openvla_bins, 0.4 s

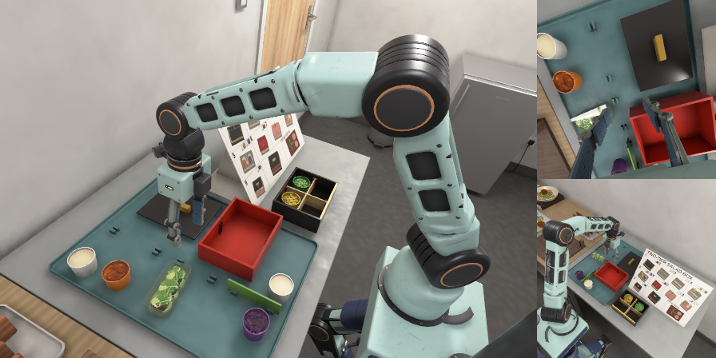R -183 111 714, -13 78 61, 42 -51 75, 70. Base. Camera 663, 12 -76 -64

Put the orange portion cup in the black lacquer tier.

55 155 90 120 125 130 128 128 128 128
